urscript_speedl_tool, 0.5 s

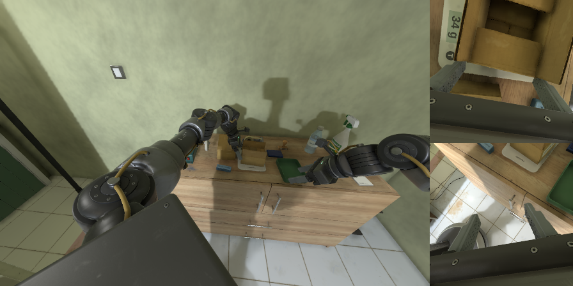R 319 427 372, -40 79 46, 75 0 66, 72. L 163 582 698, 41 91 -6, -18 2 -98, 110. Camera 1438, 0 59 81, 100 0 0

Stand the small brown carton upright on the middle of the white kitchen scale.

speedl(in_tool([0.000, 0.000, 0.000, 0.00, 0.00, 0.00]), a=5) # right
rq_move(87) # right
speedl(in_tool([-0.007, 0.000, -0.155, 0.00, 0.00, 0.00]), a=5) # left
rq_move(0) # left
